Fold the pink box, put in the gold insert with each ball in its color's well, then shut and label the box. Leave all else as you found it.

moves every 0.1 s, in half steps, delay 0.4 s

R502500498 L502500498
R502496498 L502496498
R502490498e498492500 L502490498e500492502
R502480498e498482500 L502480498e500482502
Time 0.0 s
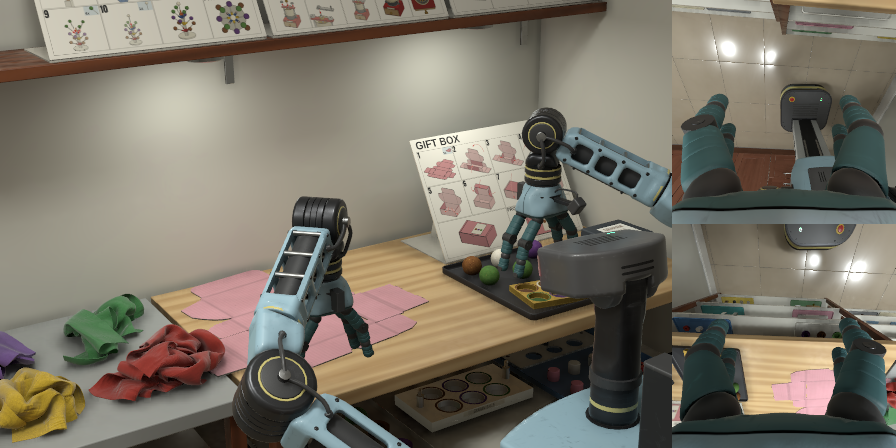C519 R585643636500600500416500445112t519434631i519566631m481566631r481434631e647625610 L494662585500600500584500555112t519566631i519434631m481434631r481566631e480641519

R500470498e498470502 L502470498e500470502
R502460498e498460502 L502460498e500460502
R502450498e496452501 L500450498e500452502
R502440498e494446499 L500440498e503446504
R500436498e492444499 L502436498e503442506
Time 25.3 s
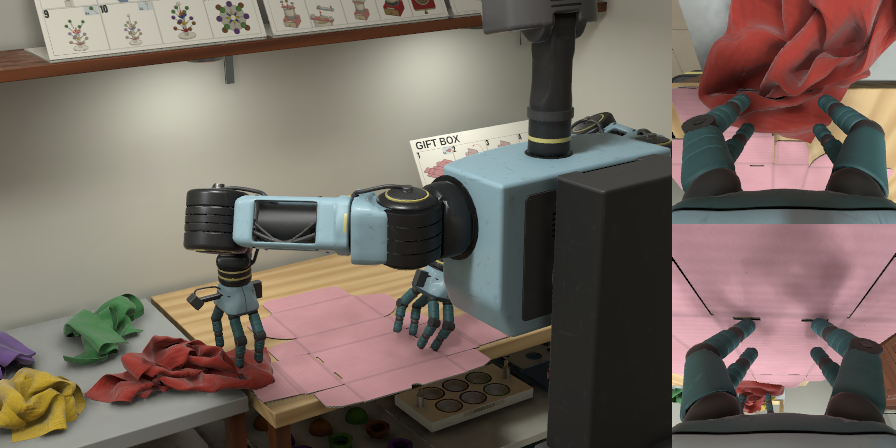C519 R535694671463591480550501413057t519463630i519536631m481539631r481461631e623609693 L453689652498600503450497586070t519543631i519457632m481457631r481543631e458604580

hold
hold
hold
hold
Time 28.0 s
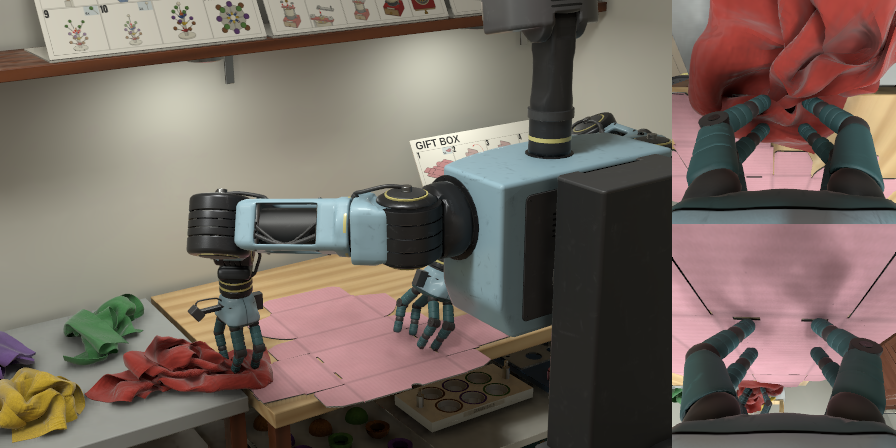C519 R535694671463591480550501413057t519463630i519536631m481539631r481461631e623609693 L453695652498600503450497586034t519528631i519478630m481473631r481527632e458606582

Lt500499500i500497501m500501500r500499500
Lt500494499i500510499m500510499r500490499
Lt500488498i500518497m500517497r500483497
Lt500486497i500523495m500521495r500479495
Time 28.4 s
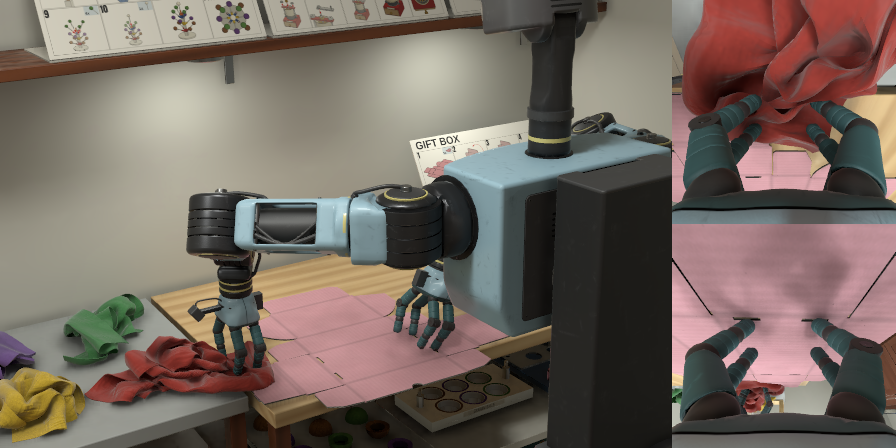C519 R535694671463591480550501413057t519462630i519536631m481539631r481461631e623609693 L453695652498600503450497587051t519535631i519468630m481466631r481535631e458606582

Lt500487497i500520495m500518495r500482495
Lt500491499i500514497m500511498r500489498
L500502502t500496501i500505500m500503501r500497501
L502502500i500500502m500498502r500502502
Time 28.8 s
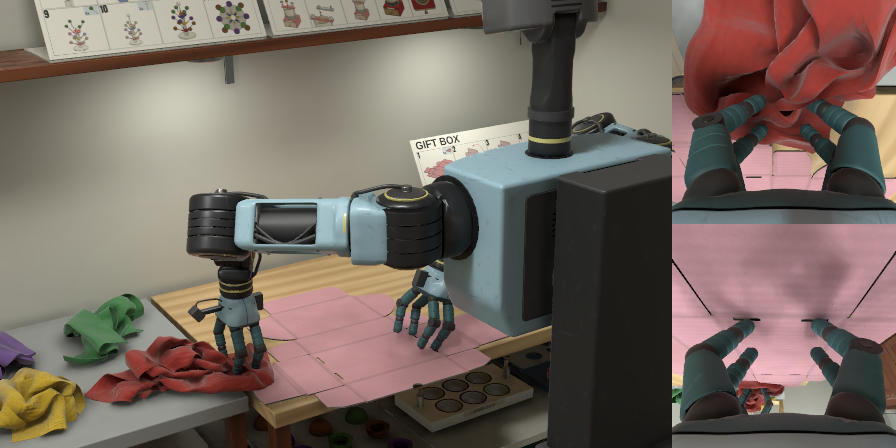C519 R535694671463591479550501413058t519462630i519536631m481539631r481461631e623609693 L453695652498600503450497587033t519526630i519477629m481477629r481524630e458606582

L502504500i500498502m500497502r500503502
L502504500t500500501i500498502m500497502r500503502
Lt500501501i500497502m500497502r500503502
L502504500m500497502
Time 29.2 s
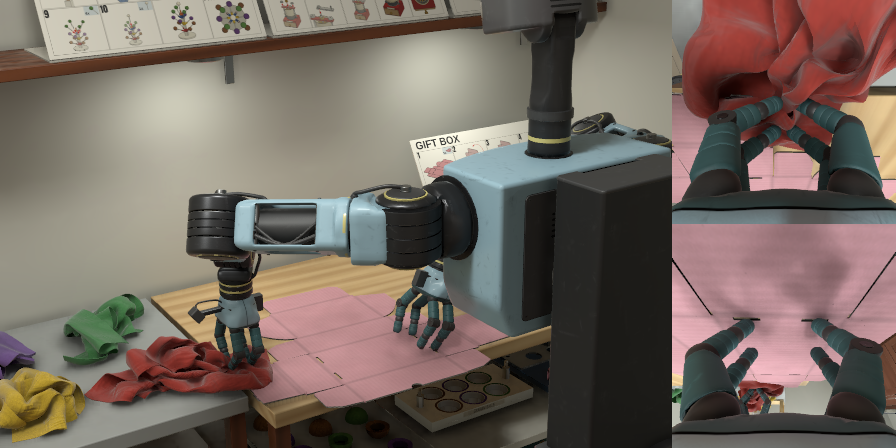C519 R535694671463591480550501413058t519462630i519536631m481539631r481461631e623609693 L453695652498600503450497586009t519516629i519491627m481489627r481511627e458606581

Li500496502r500502501
hold
Lm500498501r500502501
hold
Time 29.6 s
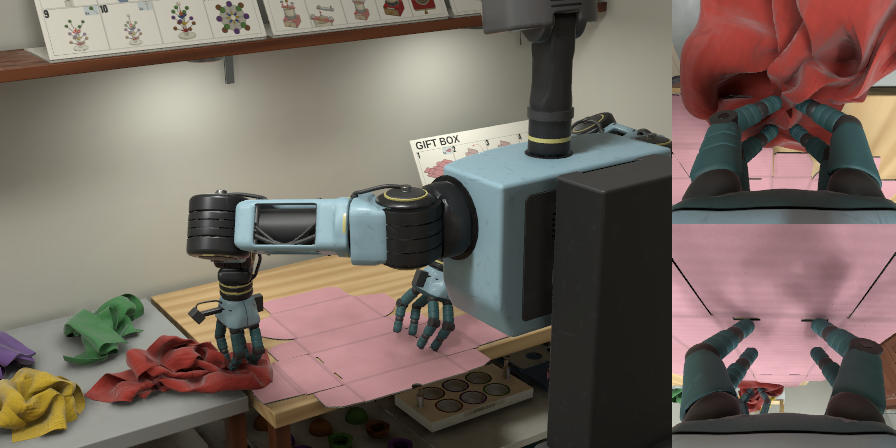C519 R535694671463591480550501413058t519462630i519536631m481539631r481461631e623609693 L453696652498600503450496586011t519517630i519490628m481486630r481515630e458607582

Lt500501501
Lt500502501i500493503m500496501r500503500
Lt500504501i500489503m500493501r500505500
Lt500505500i500487502m500491501r500506500
L502504498i500487502m500491501
Li500487502m500492501
Lt500501500i500487503m500493501
Li500487503m500493501
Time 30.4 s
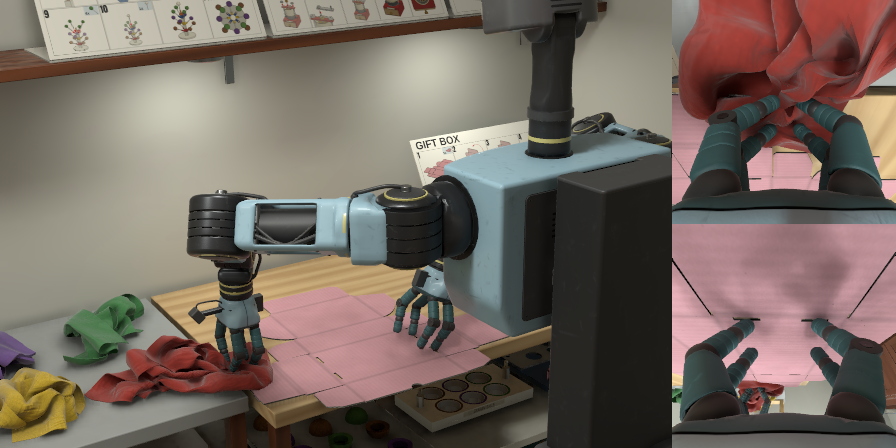C519 R535694671463591480550501413058t519462630i519536631m481539631r481461631e623609693 L453696652498600503450496586016t519520631i519487629m481483630r481520631e458607582

Li500494502m500498501r500499500
Lt500495499i500505500m500508499r500491498
Lt500490497i500513497m500516496r500484495
L502502498t500487496i500517494m500519493r500481493
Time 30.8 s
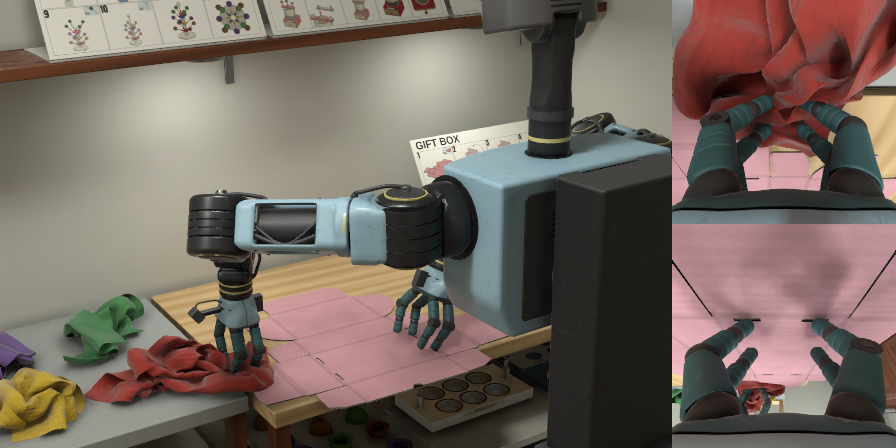C519 R535694671464591479550500414059t519461630i519537631m481539631r481461631e623609693 L453696652498600503450496586026t519523631i519481629m481478630r481523631e458607582

L500502500t500489496i500515494m500516494r500485494
L500502500t500492498i500512496r500490497
Lt500494499i500509497m500507498r500493498
L500504500i500509497m500508498r500492498
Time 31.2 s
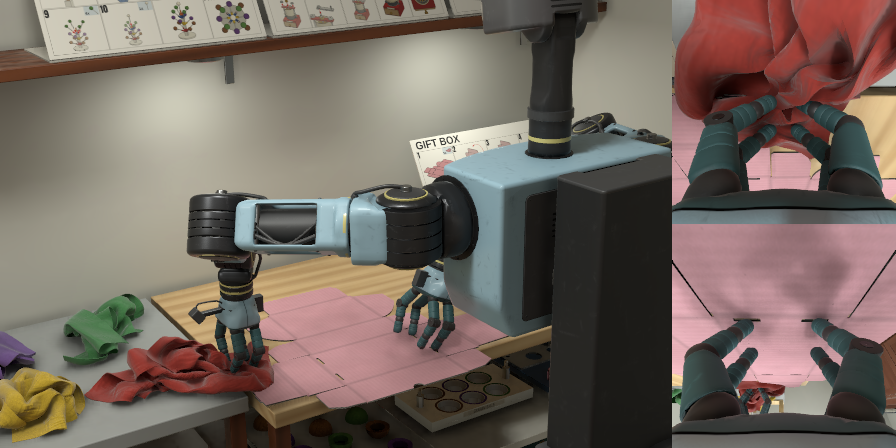C519 R535694671464591479550500413059t519461630i519536631m481539631r481461631e623609693 L453696652498600503450497586013t519516629i519487628m481487629r481513628e458607582

Li500508498m500507498r500494498
Lt500497500i500505499m500504499r500497499
Lt500499500i500502500m500501500r500499500
Lt500500501i500500501m500499501r500501501
L502504500t500499500i500502500m500501500r500499500
Lt500495499i500509497m500507497r500493497
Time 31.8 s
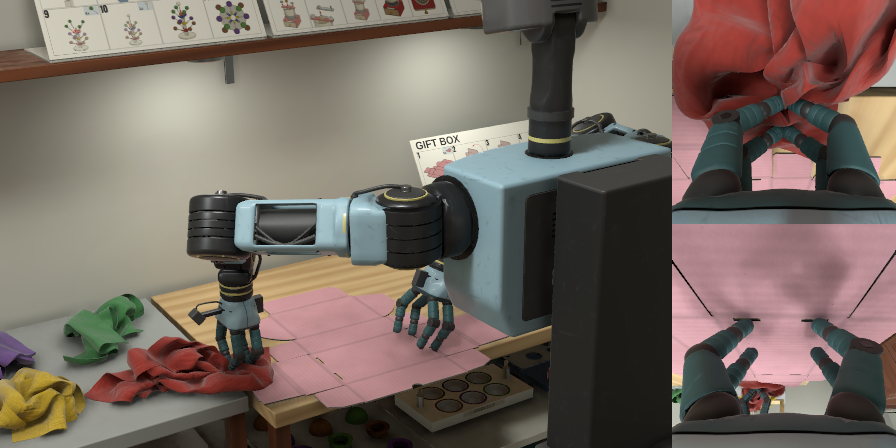C519 R535694671463591479550500413059t519461630i519536631m481539631r481461631e623609693 L453696652498600503450496586000t519510628i519493628m481494627r481506627e458607582

Lt500492497i500513494m500512494r500488494
Li500513494
Lt500491497i500514494m500511495r500488495
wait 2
Lt500491496m500512494r500488494
hold
Li500515493
hold
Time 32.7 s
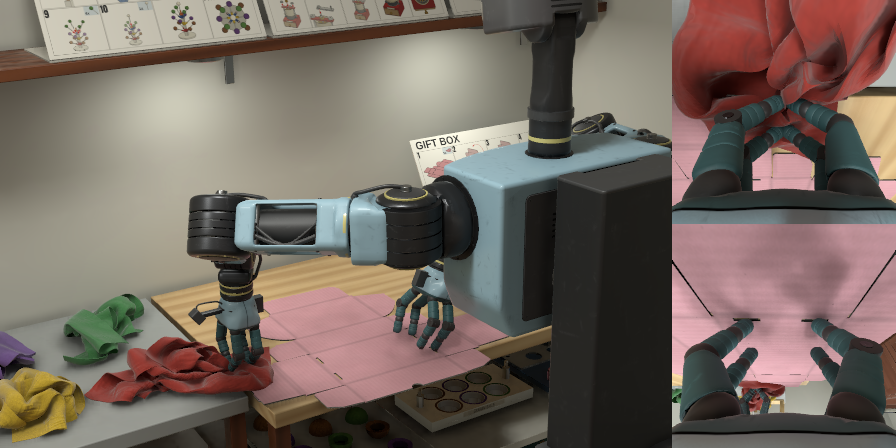C519 R535694671463591479550500413059t519461630i519536631m481539631r481461631e623609693 L453696652498600503450496586000t519509629i519493629m481494628r481505628e458607582

hold
L498490500t500490496
L492476503
L479470511502496502500
L470472519505490503500m500513494
L461482524505486505500
L456490531507482505500
L454496533507482507500
L453498535509480509500
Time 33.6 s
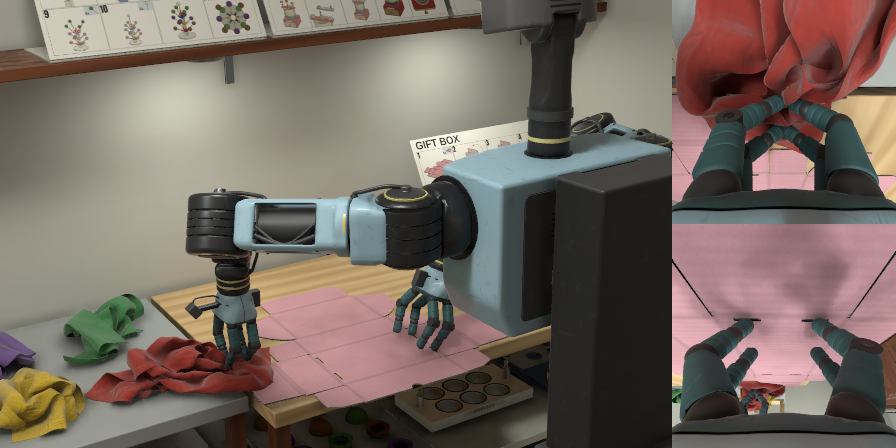C519 R535694671463591479550500413059t519461630i519537631m481539631r481461631e623609693 L451693653498600504449496586000t519510630i519493629m481494628r481505628e458606581

L451498536509480509500
L451498536509480509500r500487494
L451498536509480509500
L451498536510480511500i500516492
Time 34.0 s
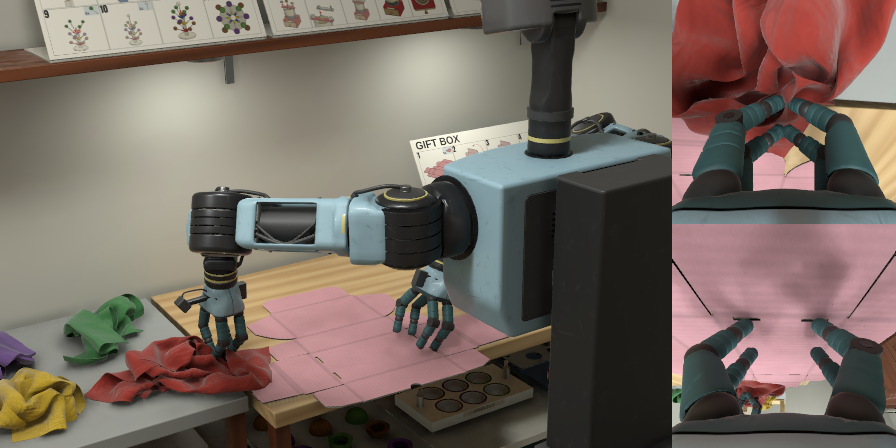C519 R535694671463591480549500413059t519461630i519536631m481539631r481461631e623609693 L444691658495600506441492580000t519509630i519493629m481494628r481505628e459606584

L453496535510480511500
L454496533510480511500m500514493
L455498535509482509500
L456498533509482509500
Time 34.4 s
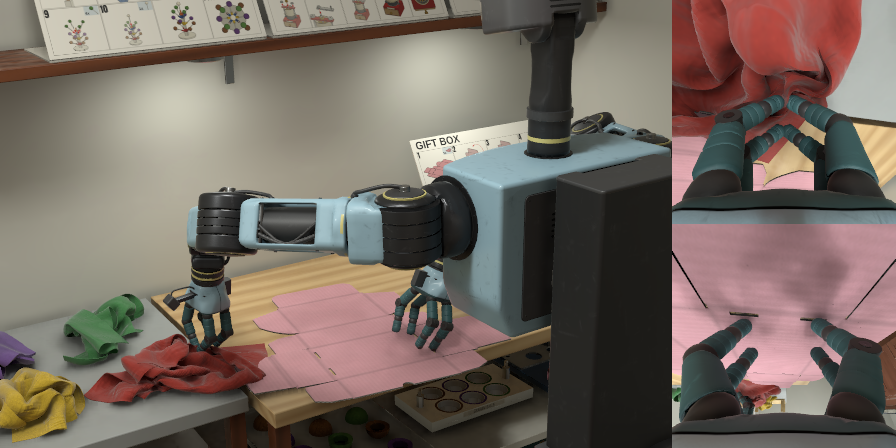C519 R535694671463591480549501413060t519459630i519536631m481539631r481461631e623609693 L436691664490599510433485573000t519509630i519493629m481494629r481505629e460608589

L467498523
L482498513503492506500r500487493
hold
hold
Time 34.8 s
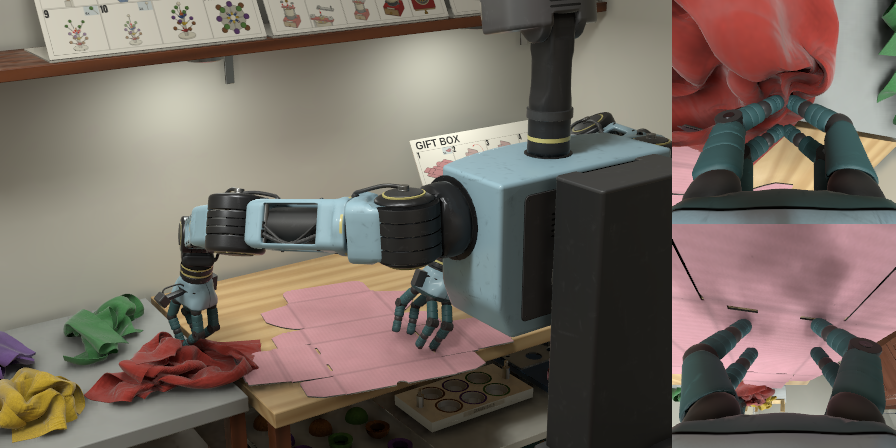C519 R535694671463591480549501413060t519459630i519536631m481539631r481461631e623609693 L428691669484598514426479564000t519509630i519493630m481494629r481505629e463610594

hold
hold
R506512499 Lt500483491i500526484m500523486r500478486
R506514499 Lt500477486i500534475m500531477r500469477
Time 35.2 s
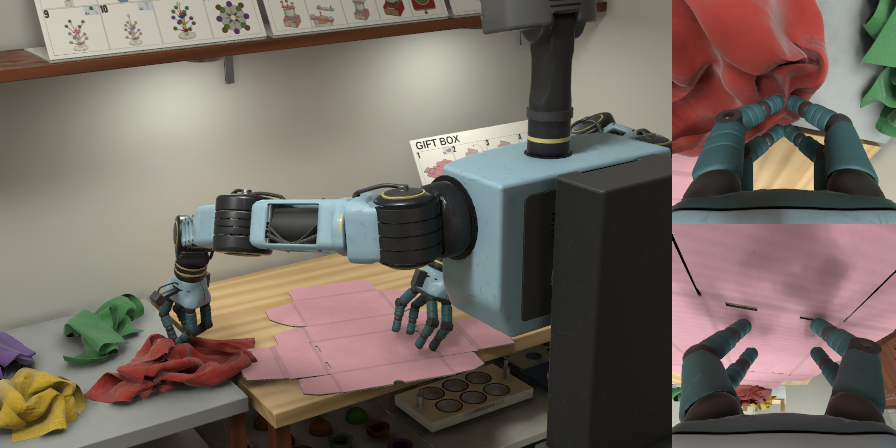C519 R535694671463591480549501413060t519459630i519535631m481539631r481461631e623609693 L425691672481597514423476560000t519509630i519492630m481494629r481505629e465612598

R506516499 Li500535474m500531476r500469476
R506518499 L499498496500502500500m500531476
L494498487500506500500t500477486r500469476
L490498473498512498500
L484498462497516496500
L481498454495518497500
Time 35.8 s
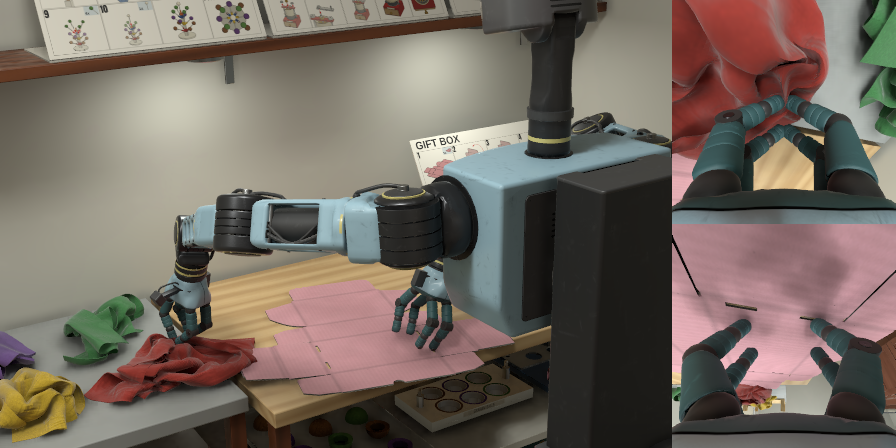C519 R535694671462591480549501413060t519459630i519535631m481539631r481461631e623609693 L425691672481597514423476560000t519508629i519493629m481495628r481505629e465612598

L481498452495520497500
L479498453495520497500
L483498456495520497500
L482496458495518497500
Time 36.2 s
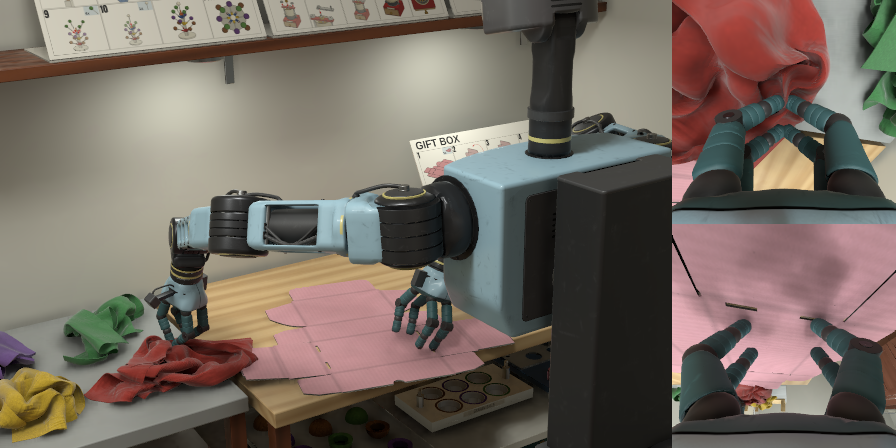C519 R535694671463591480549501413060t518459630i519535631m481539631r481461631e622609693 L424691668483597515426478564000t519508629i519493629m481495628r481505629e464611595

L481496467498514498500
L478496477498510498500
L476498486
L474498490500504500500
